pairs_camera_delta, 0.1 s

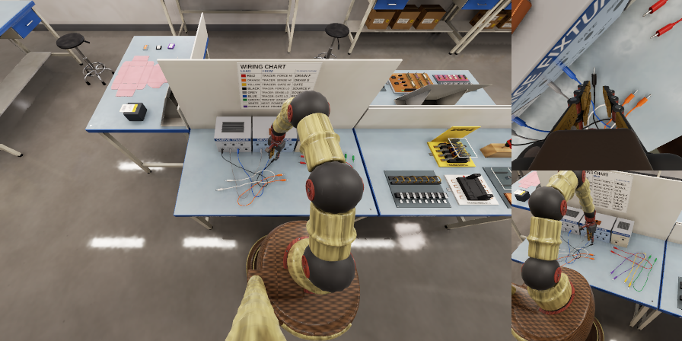R 117 -91 1166, 0 44 90, 78 57 -28, 26. Base. Head 0 63. Camera 1084, 0 -45 -90

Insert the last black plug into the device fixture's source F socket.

position x=-7 y=+0 z=+1 rotation rx=+0.0 ry=+0.9 rz=+1.8
